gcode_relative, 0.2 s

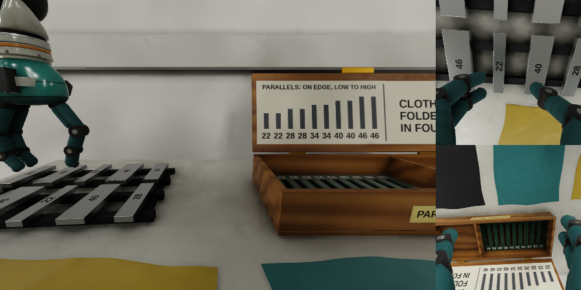R 342 -275 329, 0 0 -100, 0 100 0, 126, tips 0 -75 146, 12 74 147, -12 74 147. L 482 278 101, 1 0 -100, 8 -100 1, 55, tips 0 36 146, 12 -36 147, -12 -36 147. Base. Head 0 12. Camera 198 0 184, 98 0 -21, 0 -100 0

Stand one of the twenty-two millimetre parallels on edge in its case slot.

T2 G91 G1 X-0.1 Y12.9 Z-14.7 A0.0 B0.0 C0.0 S46.4
T2 M100 (thumb) 0.0 -2.6 0.0
T2 M100 (index) 0.0 2.1 0.0
T2 M100 (middle) 0.0 2.1 0.0
